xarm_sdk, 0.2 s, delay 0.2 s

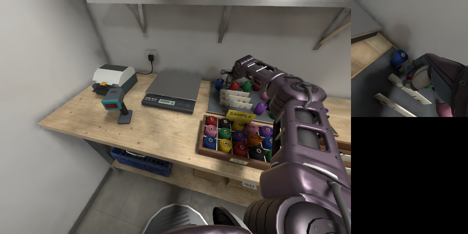R 637 -492 76, 7 -5 -100, 86 -51 9, 15, tips 13 25 104, 20 53 105, 5 54 105, -8 34 56, -17 33 50. Base. Camera 128 -25 460, 66 -18 -73, -27 -96 0
arm.set_servo_cartesian([637.2, -491.9, 76.1, 175.1, 0.1, 59.1])
arm.set_gripper_position(163)
arm.move_thumb(12.8, 25.3, 104.2)
arm.move_index(19.8, 53.1, 105.5)
arm.move_middle(5.5, 53.6, 105.4)
arm.move_ring(-8.1, 33.9, 55.7)
arm.move_little(-17.5, 33.2, 49.8)
base.move(0.0, 0.0, 0.0)

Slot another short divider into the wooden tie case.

arm.set_servo_cartesian([636.9, -491.8, 74.0, 175.1, 0.1, 59.0])
arm.set_gripper_position(162)
arm.move_thumb(12.6, 25.0, 104.2)
arm.move_index(19.8, 53.0, 105.5)
arm.move_little(-18.2, 33.3, 49.2)
base.move(0.1, -0.1, 0.0)
